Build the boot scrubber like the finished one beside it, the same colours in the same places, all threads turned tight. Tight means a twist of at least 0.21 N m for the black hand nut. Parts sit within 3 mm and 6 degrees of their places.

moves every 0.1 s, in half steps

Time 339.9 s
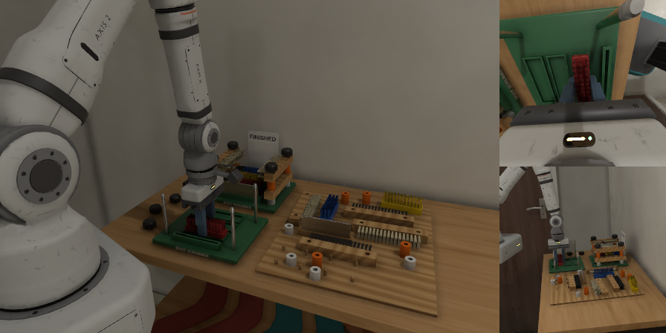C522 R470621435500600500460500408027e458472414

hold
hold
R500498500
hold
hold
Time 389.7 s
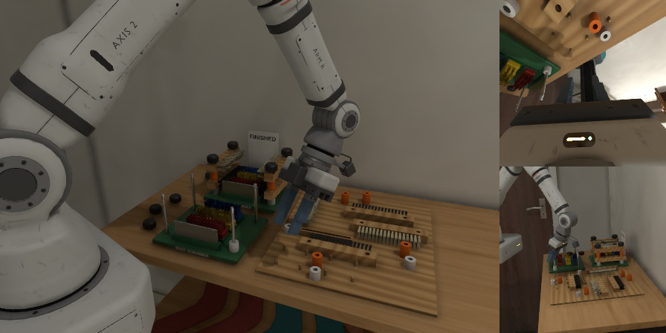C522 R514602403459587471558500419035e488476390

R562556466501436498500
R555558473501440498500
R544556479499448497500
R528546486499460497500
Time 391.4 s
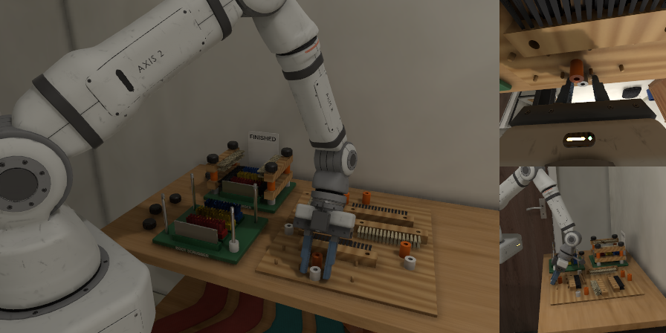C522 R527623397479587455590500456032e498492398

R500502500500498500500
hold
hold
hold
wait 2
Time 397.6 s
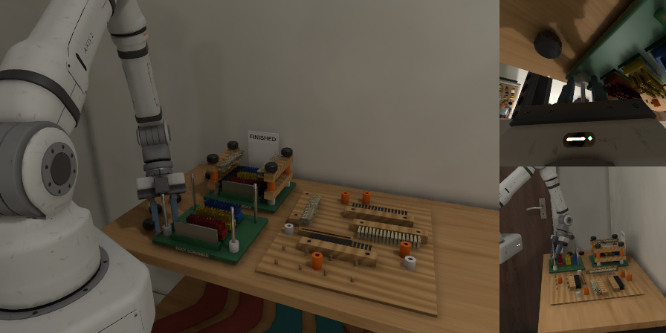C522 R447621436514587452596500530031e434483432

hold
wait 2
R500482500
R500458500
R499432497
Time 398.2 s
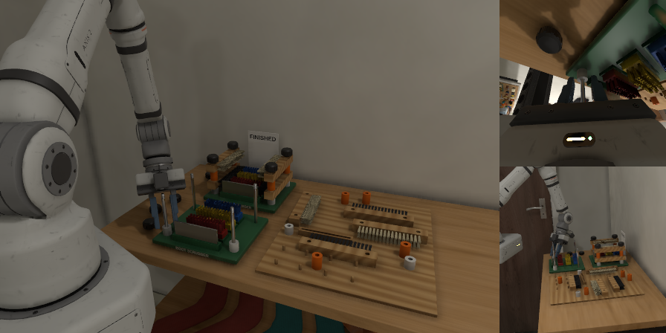C522 R447618436514587452596500530031e434479429

R499412497
R500394500
R503390499500500500504
R512410498500508500500
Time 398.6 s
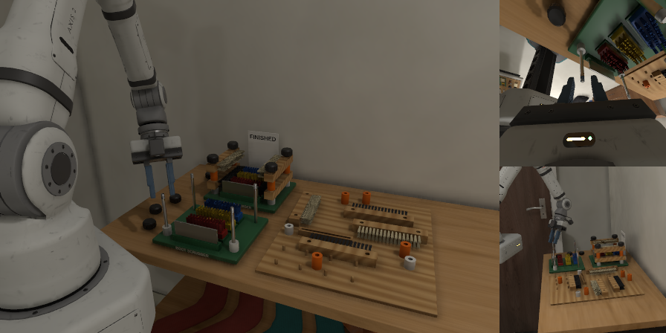C522 R447595436515587453595500530031e433465414

R529438499500518500500
R563466501498532499500
R594482499498544499500
R609494499500548500500
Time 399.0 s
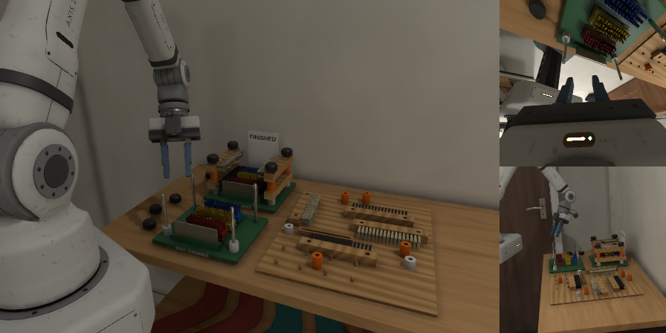C522 R459586436504587450600500507035e441463408

R611504500500550500500
R611512500500550500500
R613520500500550500500
R611526500500550500500
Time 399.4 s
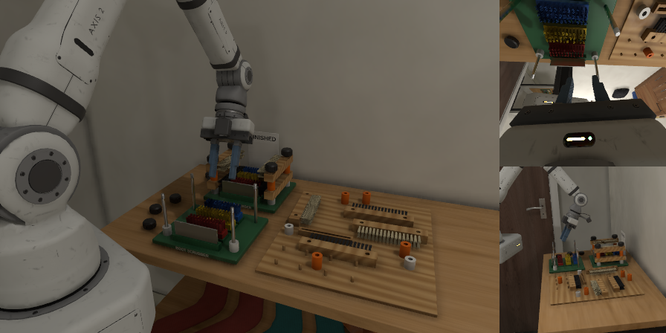C522 R484588436484587453595501470035e460469409

R608532502499552497500
R605542504499550497500
R599552503500550500500
R586564502500548500500
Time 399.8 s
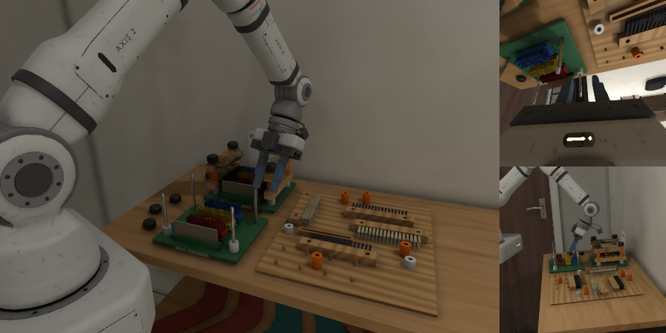C522 R504596437470587460580500440035e479482410

R568572503501544498500
R544570504501536498500
R523564503501528498500
R507550503501516498500
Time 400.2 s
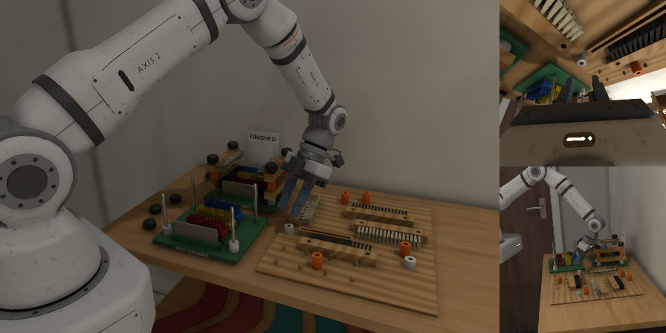C522 R517610438459586471557500418035e492495411

R499534502
R498518499
hold
hold
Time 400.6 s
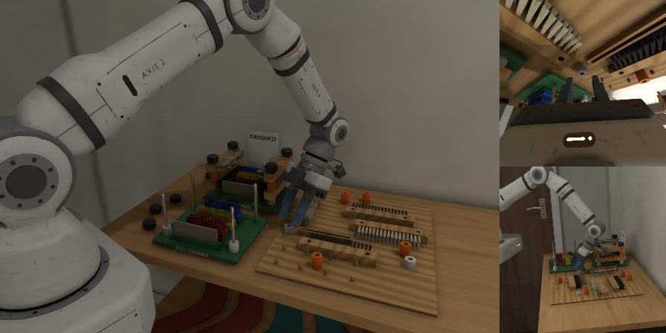C522 R517617438458587473554500416035e493498412

hold
R500510500500502500500
R500520500
R500524500
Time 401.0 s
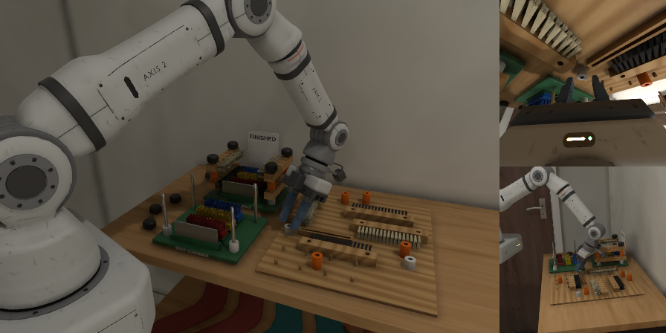C522 R517620438458587474553500415035e494500412

R499522502
R500516500
R500512500500500500465
hold
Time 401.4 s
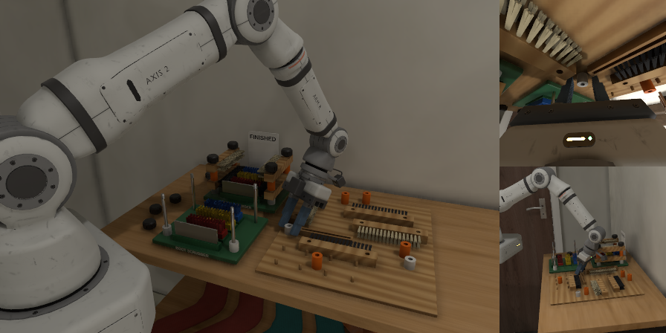C522 R517623438458587474553500415035e495503413

R500500500500498500500
hold
R500500500
hold
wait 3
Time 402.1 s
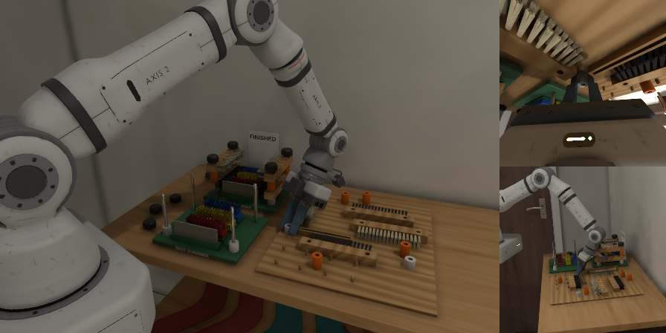C522 R517623438458587473554500416019e495503413

R500480500
R500456500
R498430499
R496412498500504500500
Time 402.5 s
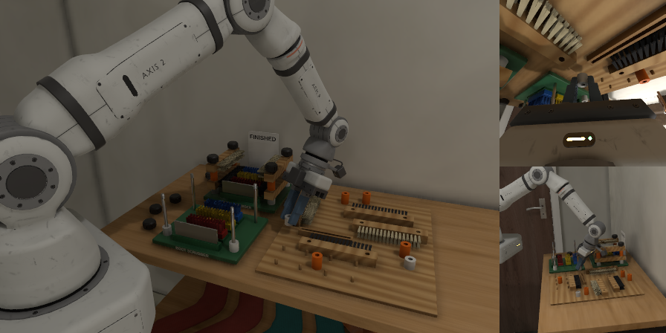C522 R517617438458587473553500416019e492497411

R486402507500516500500
R470404515500530500500
R443416528499538502500
R419428537501540503500
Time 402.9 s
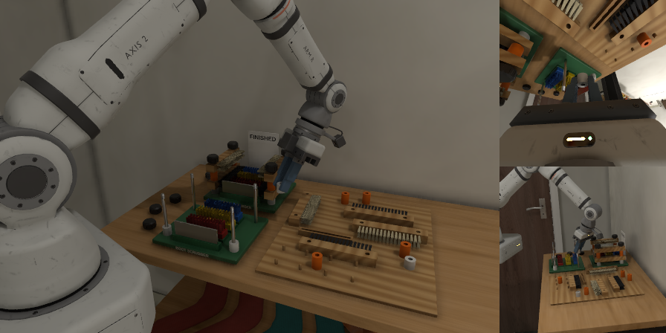C522 R513597440455587480540500408019e484482406

R404446546501542503500
R396462551500544500500
R391478551500544500500
R390488553501544503500
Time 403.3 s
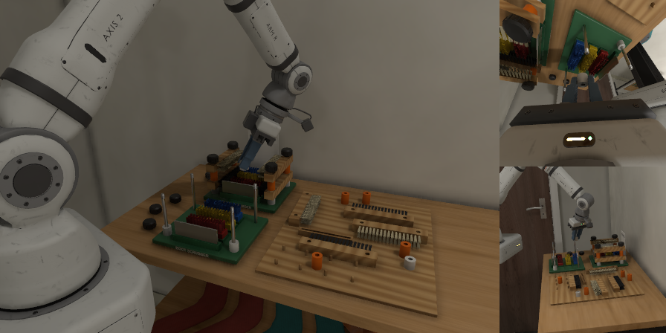C522 R491586450451587495509499400019e471471403

R396500551501542503500
R406508547502538501500
R421516538502532501500
R439524531500526500500
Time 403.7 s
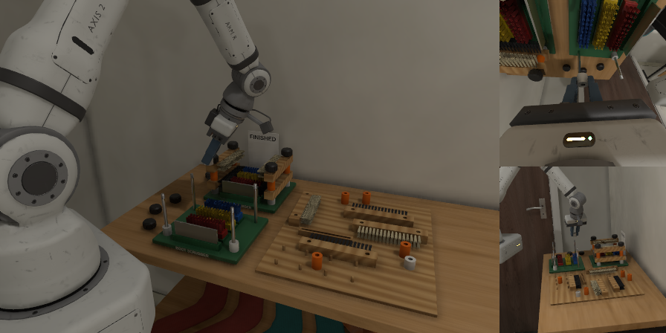C522 R468587461452587511477500403019e461466404

R464526519500518500500
R483524510500512500500
R492514503
R497504501502502501500
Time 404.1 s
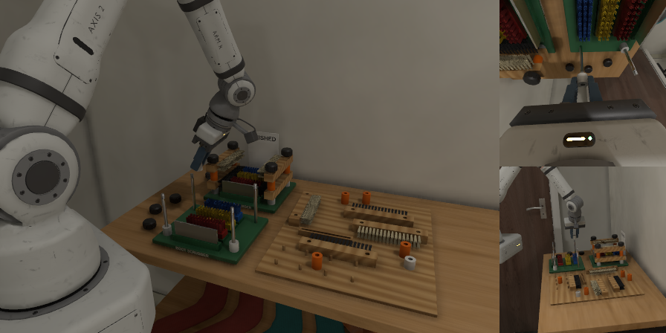C522 R462592464453587516467499406019e459467407

hold
hold
R492502503497500501500
R482506507496500500500
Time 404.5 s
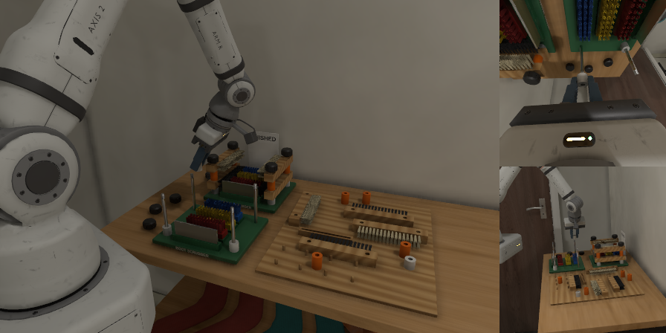C522 R462592464453587516467499406019e459467407

R478506510495500502500
R481506509495500502500
R490508504
R496508500
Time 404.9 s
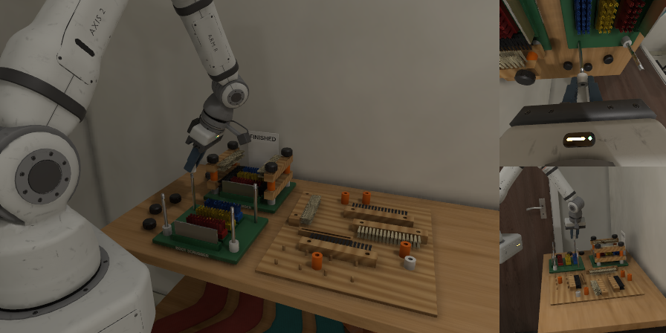C522 R458593466452587513467496406019e458468409

R498510499
R500512500
R502512501
R501512503
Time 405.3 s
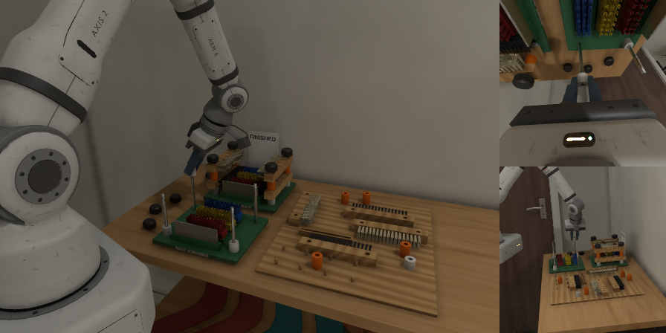C522 R458596466452587513467496406019e459470411

R499512502
R502514501
R502516501503500499500
R500520500505500498500
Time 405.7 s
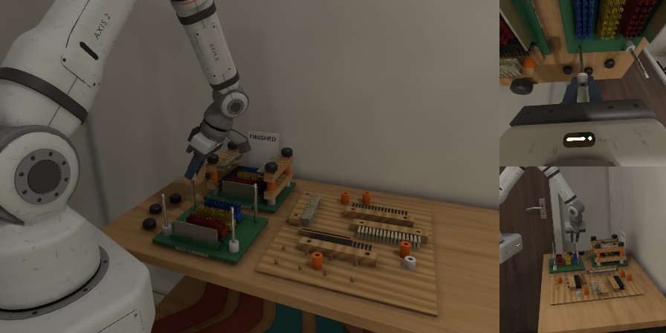C522 R458599466452587513467496406019e459471412

R500532500505500498500
R501546498505500498500
R501556498
R500562500
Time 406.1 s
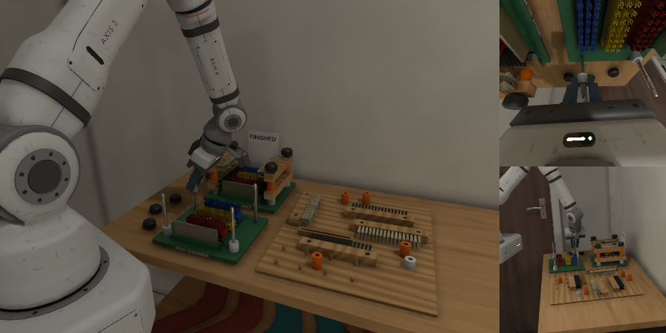C522 R458608466453587517467500406019e462476417

R500560500
R500552500
R500540500
R500526500
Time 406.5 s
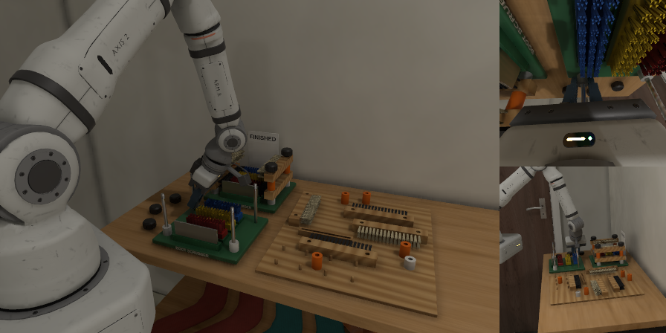C522 R458619466453587517467500406019e466484423

R500512500
hold
hold
R500500500500500500512
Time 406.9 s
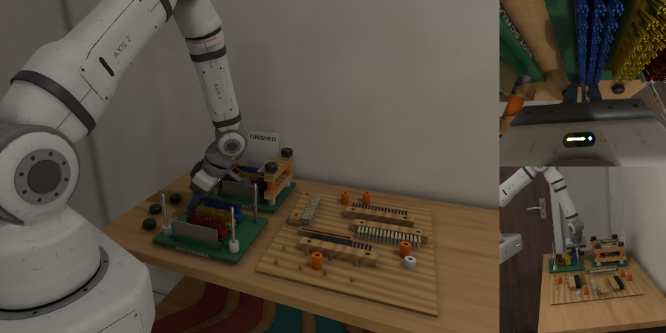C522 R458621466453587517467500406019e466485423

hold
R500498500
hold
hold
hold
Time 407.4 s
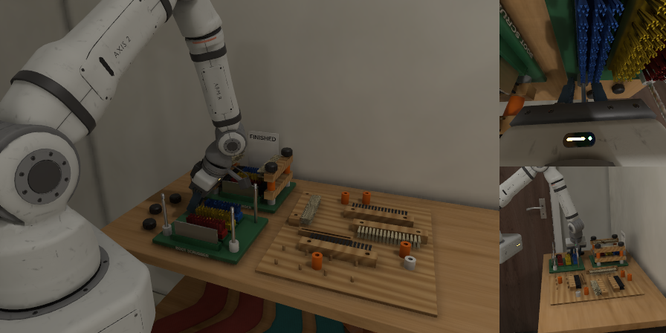C522 R458621466453587517467500406031e466485423

hold
hold
R500480500
R501456498
R502430496500502500500
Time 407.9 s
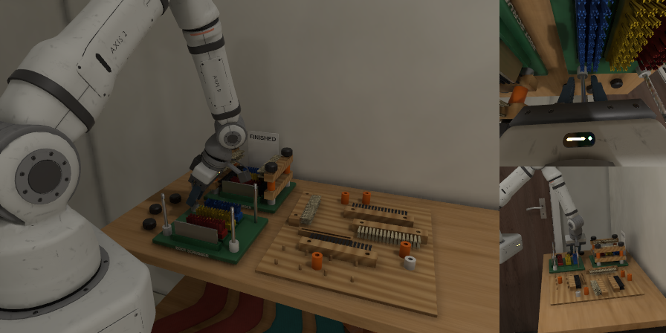C522 R458617466453587517467500406031e465482421

R509416495500504500504
R530418485500508500500
R554430471500514500500
R579446458500516500500
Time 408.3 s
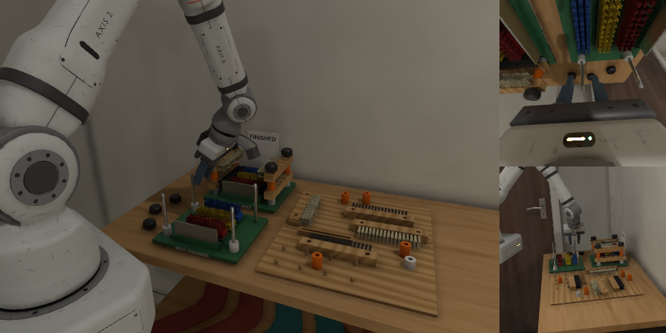C522 R464600463454587520461500408035e463470409

R597460450500518500500
R606472445500518500500
R609480442498518499500
R609488442498518499500
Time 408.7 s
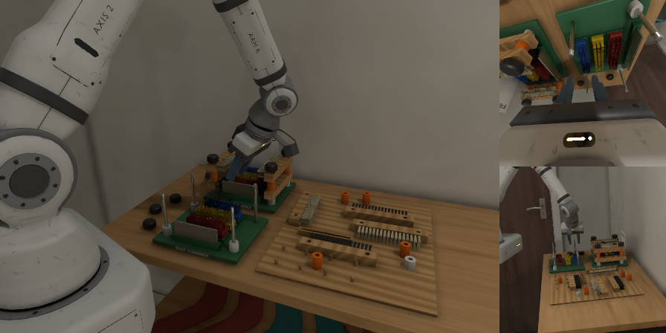C522 R490592450458587527447500415035e471467397

R609494442500520500500
R609498442500520500500
R609500442500518500500
R609506442498518499500
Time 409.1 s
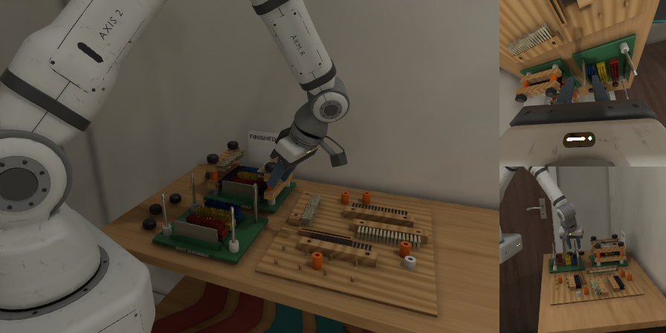C522 R514592437462586533435500424035e482470388

R609510442498518499500
R609512442500518500500
R609516442500520500500
R609520442498520499500
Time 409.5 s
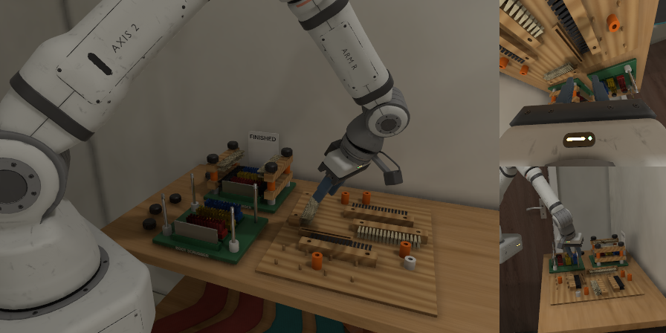C522 R538595425466586537425499434035e494477381

R609524444499518497500
R607530443501518498500
R604536444500520500500
R598544448500518500500
